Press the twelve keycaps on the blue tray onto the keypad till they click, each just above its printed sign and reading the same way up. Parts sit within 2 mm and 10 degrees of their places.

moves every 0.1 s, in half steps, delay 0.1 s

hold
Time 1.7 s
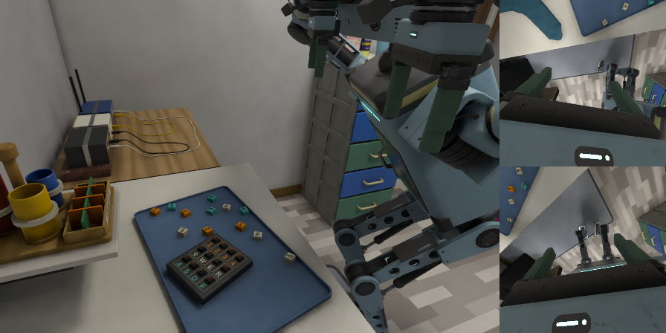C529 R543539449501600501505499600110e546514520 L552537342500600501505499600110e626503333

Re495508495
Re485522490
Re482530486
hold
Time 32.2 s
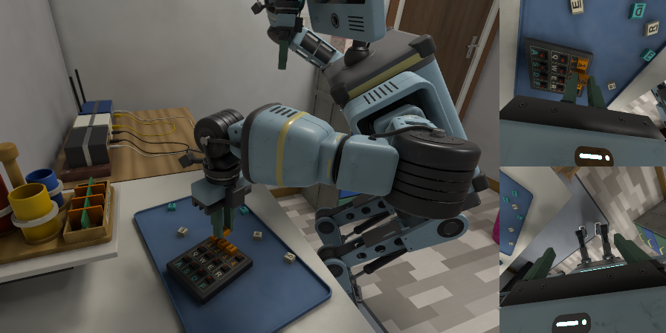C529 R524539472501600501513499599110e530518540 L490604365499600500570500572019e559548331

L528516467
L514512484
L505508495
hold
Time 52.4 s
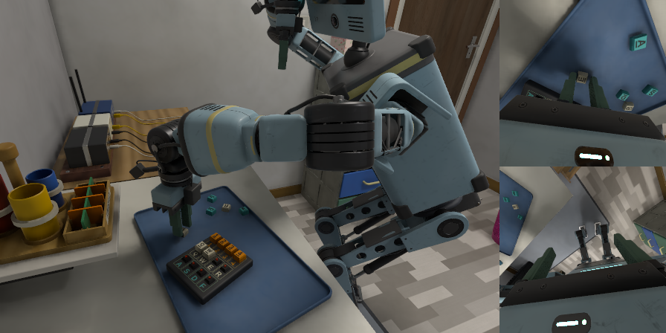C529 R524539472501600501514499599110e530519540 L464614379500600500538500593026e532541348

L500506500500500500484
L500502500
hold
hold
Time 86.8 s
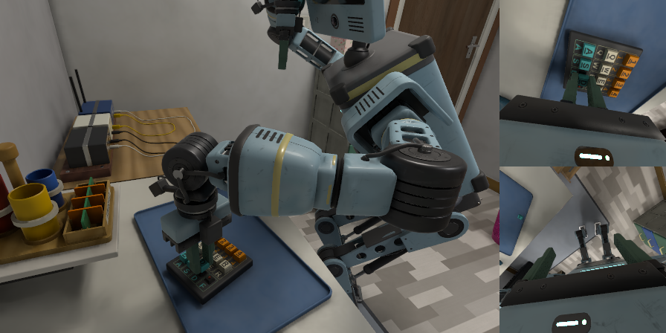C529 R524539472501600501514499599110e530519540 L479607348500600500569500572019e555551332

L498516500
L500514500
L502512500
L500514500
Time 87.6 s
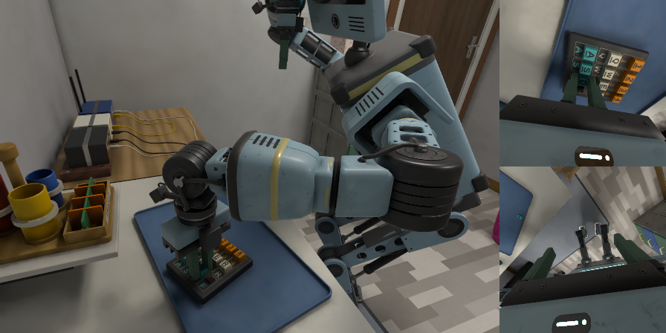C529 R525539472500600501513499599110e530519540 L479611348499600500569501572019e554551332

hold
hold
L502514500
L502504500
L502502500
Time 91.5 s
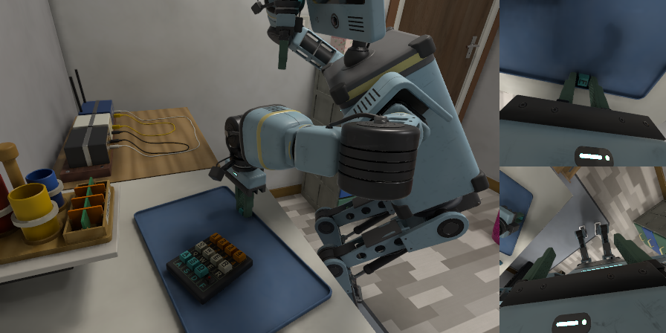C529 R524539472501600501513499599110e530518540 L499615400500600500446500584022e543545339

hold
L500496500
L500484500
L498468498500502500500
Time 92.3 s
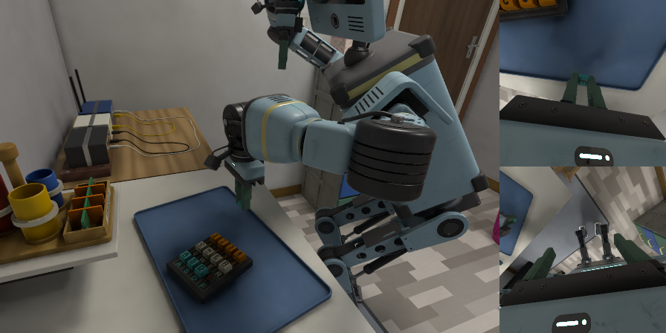C529 R524539472501600501514499599110e530518540 L498607395500600500457500590019e546544337

L474484398500570498500
L472496394498574498500
L473500392498574500500
L473500392500574500500
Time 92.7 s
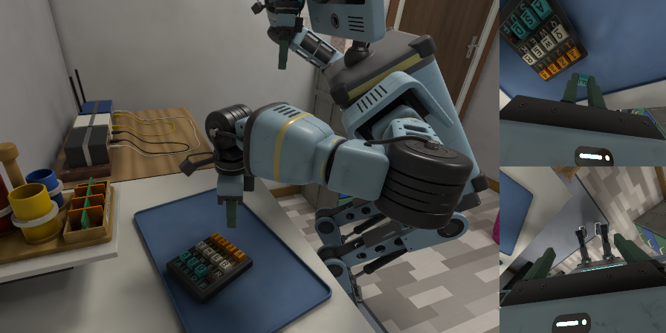C529 R524539472501600501514499599110e530518540 L492604373500600500507500600019e555550332

L474500394500574500500
L472500396498574500500
L477504409498562500500
L483512438498544500500
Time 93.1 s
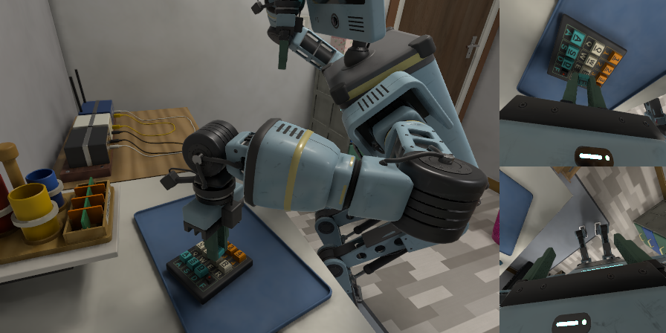C529 R524539472501600501514499599110e530518540 L486604350500600501557499582019e560553330

L490516465498526500500
L494512485
L498506498
L500502502
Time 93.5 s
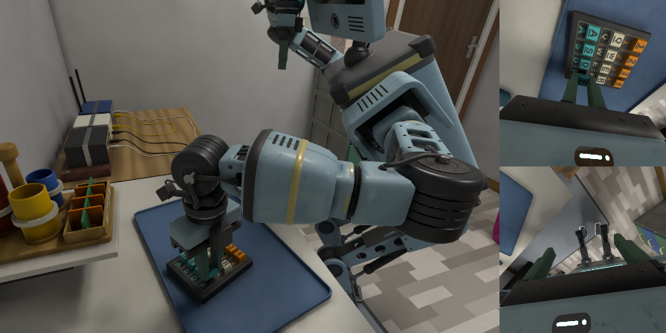C529 R524539472501600501514499599110e530518540 L484606343500600500569500572019e559553330

hold
hold
L498506500
L498512500
L498516500
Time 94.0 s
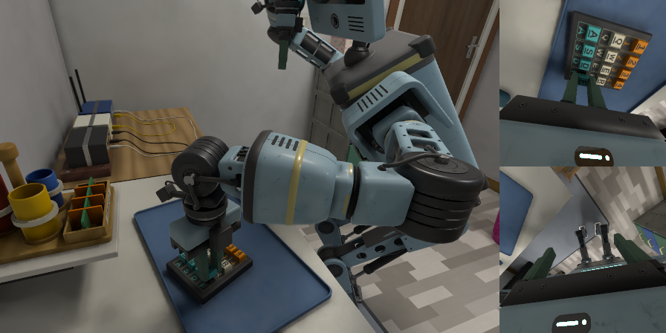C529 R524539472501600501514499599110e530518540 L484607344500600500569500572019e559553330

L500516500
L500516500
L500514500
L500514500
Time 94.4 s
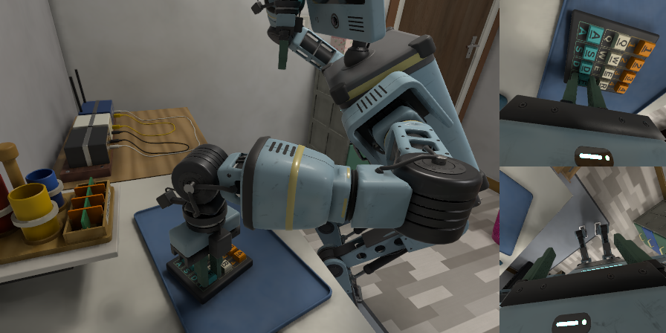C529 R524539472501600501513499599110e530518540 L484611343500600500569500572019e559554330

L500518500
L502524500
L502526500
L502526500
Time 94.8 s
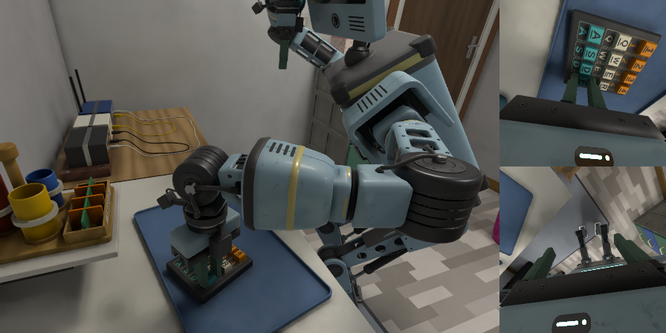C529 R525539472501600501513499599110e530518540 L483611343499600499569501572019e559554330

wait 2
L502514500
L502504502
L502500502
L502500502502500500510
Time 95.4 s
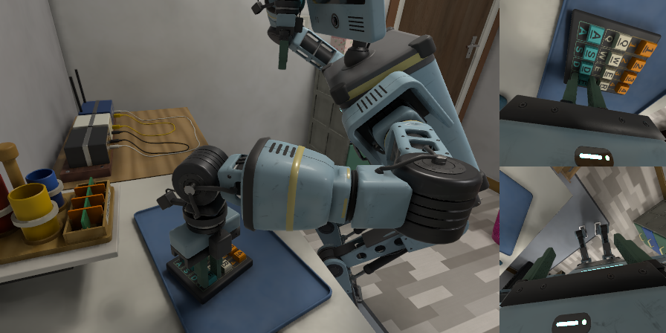C529 R524539472501600501514499599110e530519540 L483611343500600499569500572019e559554330

L502500502500500500507
hold
hold
L500498500
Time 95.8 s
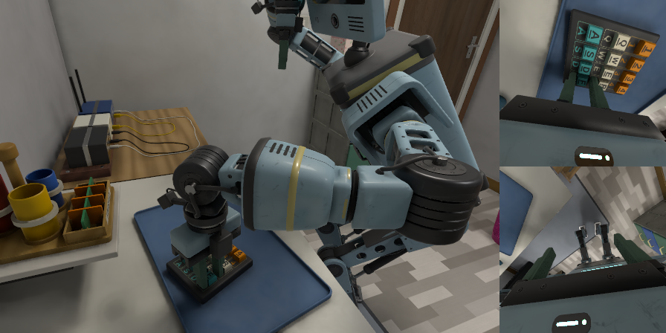C529 R524539472501600501514499599110e530518540 L484611344500600500569500572026e559554330

L500480500
L502464500
L507464505
L513474508
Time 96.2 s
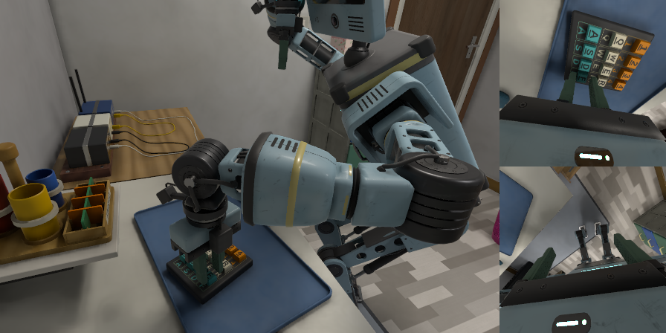C529 R524539472501600501514499599110e530518540 L484607344500600500569500572026e560553330

L509486505
L504496502
hold
Le502490502
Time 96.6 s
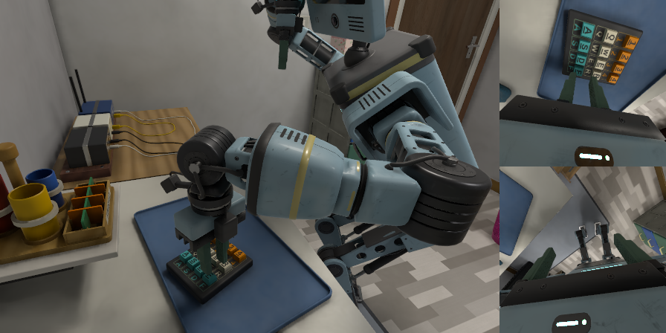C529 R524539472501600501514499599110e530518540 L486603345500600500569500572026e561554330

Le502484502
Le502482502
Le502482502
Le504478502
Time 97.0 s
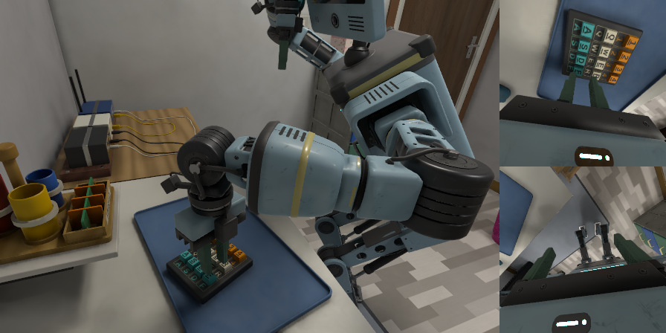C529 R524539472501600501514499599110e530519540 L486604345500600500569500572026e561551330

Le500474504
Le502472504
L500500498e501466506
Le501462508
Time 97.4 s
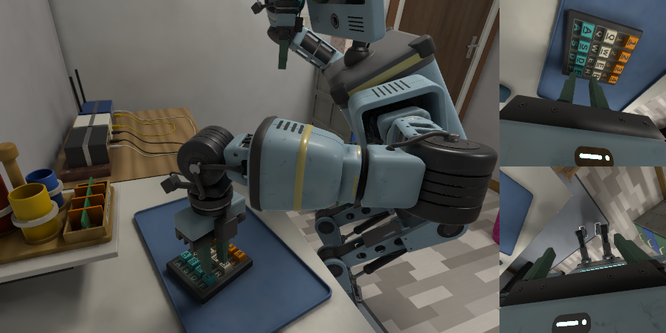C529 R524539472501600501513499599110e530518540 L486603345500600500569500572026e561546330

Le499456512
L500498500e498452514
L506492503500500500540e503462510
L524468515500500500540
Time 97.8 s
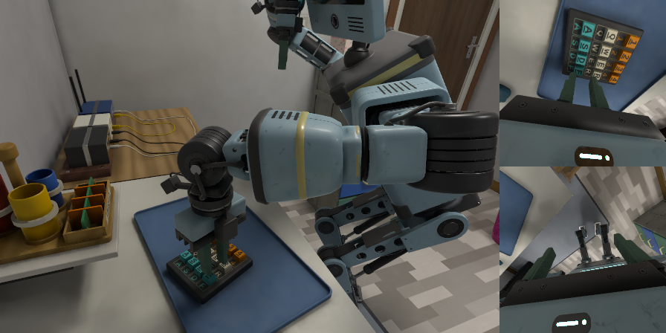C529 R524539472501600501514499599110e530519540 L486604345500600500569500572026e561537333

L547446530500500500540
L560430539500500500540
L563426542500500500540e557474499
L562428540500500500539
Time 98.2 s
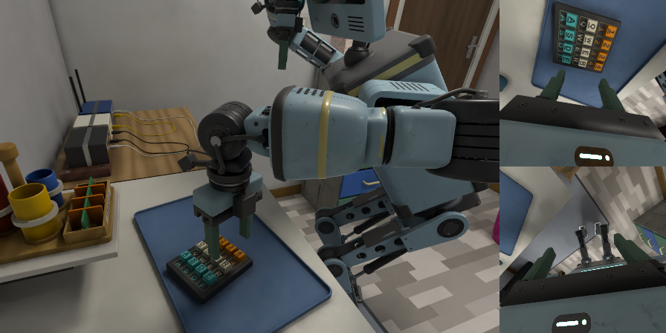C529 R524539472501600501513499599110e530518540 L494593350500600500569500572071e569534332

L556434535
L541452525
L524472515
L511490507
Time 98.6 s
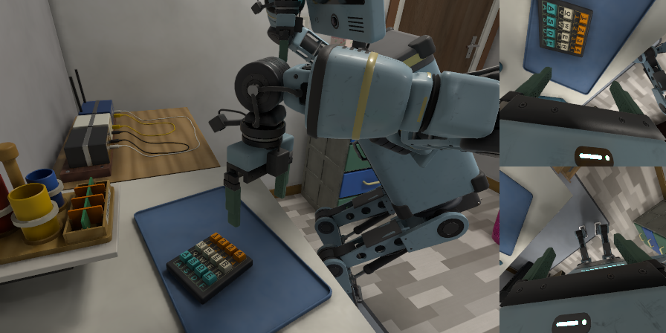C529 R524539472501600501514499599110e530519540 L506580358499600499569501572110e579527333

hold
L500500500
hold
hold
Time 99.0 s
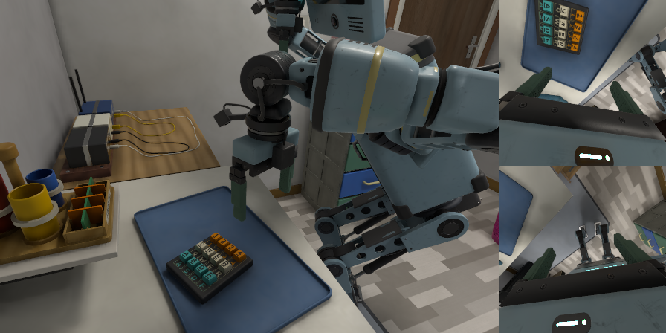C529 R524539472501600501514499599110e530519540 L507578358500600500569500572110e580527333

hold
hold
hold
hold
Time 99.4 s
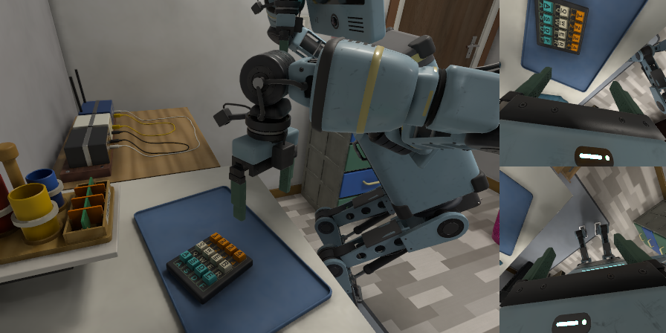C529 R524539472501600501513499599110e530519540 L507578359500600500569500572110e580527333

hold
hold
hold
hold
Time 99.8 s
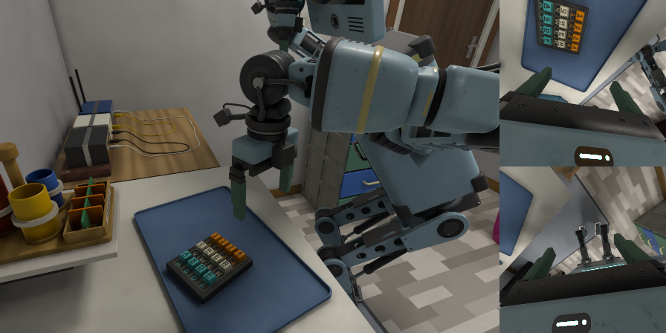C529 R524539472501600501514499599110e530519540 L507578359500600500569500572110e580527333

done
